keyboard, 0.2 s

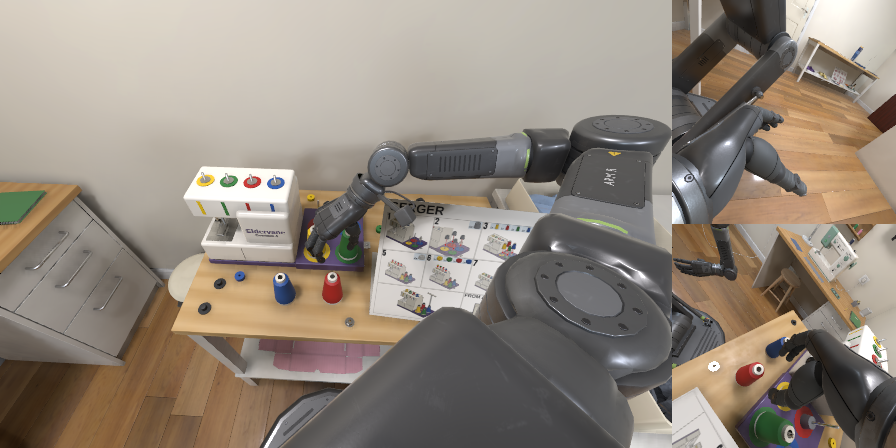R 4 480 334, 1 100 1, -94 1 -35, 54, tips 14 12 124, 24 81 125, 6 81 125, -10 40 66, -21 39 60. L -219 880 -344, 12 47 -88, -99 3 -12, 96, tips 15 12 123, 21 -106 124, 4 -106 125, -13 -107 122, -28 -104 102. Base. Head -37 49. Camera 1419, 1 76 65, 100 -1 0

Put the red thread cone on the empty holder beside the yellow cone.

R> a4 f19 s11 e8
